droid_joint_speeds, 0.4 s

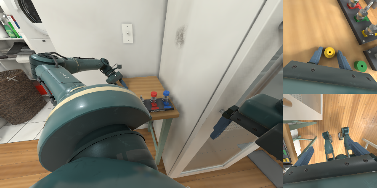R joints 111 5 -77 105 -66 98 -76, 283 56 167, 0 0 -100, 0 -100 0, 110. L joints 71 122 -93 78 145 -80 -103, 191 626 18, 44 -47 -77, -73 -68 0, 49. Torso joints 255. Base. Head 65 36. Camera 67 79 379, 34 73 -59, 90 -43 0

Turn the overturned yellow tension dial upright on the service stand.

[0.00, 0.00, 0.00, 0.00, 0.00, 0.00, 0.00, 0.00, 0.00, 0.00, 0.00, 0.00, 0.00, 0.00, 0.00, 0.63, 0.000, 0.000, 0.000, 0.000, 0.00, 0.00]
